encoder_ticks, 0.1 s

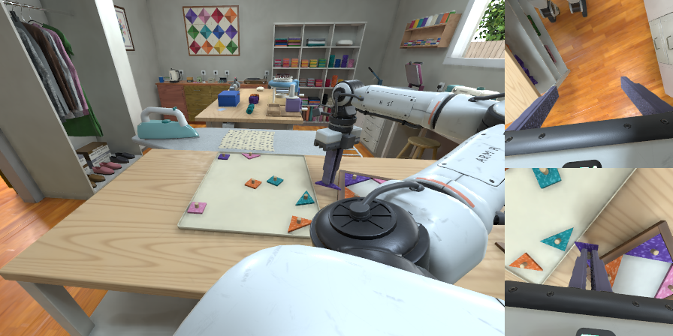R joints 71 135 -75 96 -76 91 4, 81 -670 69, 0 1 -100, -67 -74 -1, 8. L joints 146 8 -140 44 151 -111 21, 491 183 363, 0 0 -100, 0 100 0, 128. Torso joints 401. Base. Head -68 30. Camera 104 -84 418, 32 -80 -50, -93 -37 0
2859,3589,1198,3136,1180,3079,2098,8,3714,2143,461,2546,3768,785,2292,128,401,0,0,2048,1274,2389

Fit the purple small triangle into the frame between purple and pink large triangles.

2873,3593,1173,3025,1165,3092,1982,7,3715,2143,461,2547,3768,785,2292,128,401,0,0,2048,1275,2389
